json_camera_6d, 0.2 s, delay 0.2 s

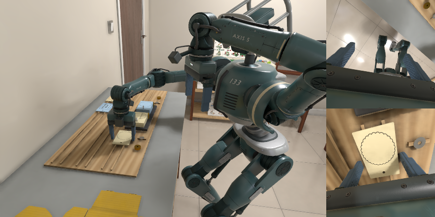R -179 127 953, -3 90 43, 99 7 -9, 84. L 100 -29 645, -2 90 43, -27 -42 86, 110. Base. Camera 560, 2 -90 -43
{"right": {"position": [-0.179, 0.127, 0.953], "rotation": [0.111, -0.426, 0.898, 0.994, 0.071, -0.089], "gripper": 0.084}, "left": {"position": [0.100, -0.029, 0.645], "rotation": [-0.962, 0.098, -0.253, -0.270, -0.423, 0.865], "gripper": 0.110}, "base": [0.000, 0.000, 0.000]}

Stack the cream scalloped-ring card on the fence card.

{"right": {"position": [-0.179, 0.127, 0.953], "rotation": [0.110, -0.426, 0.898, 0.994, 0.071, -0.089], "gripper": 0.063}, "left": {"position": [0.100, -0.029, 0.645], "rotation": [-0.962, 0.098, -0.253, -0.270, -0.423, 0.865], "gripper": 0.110}, "base": [0.000, 0.000, 0.000]}
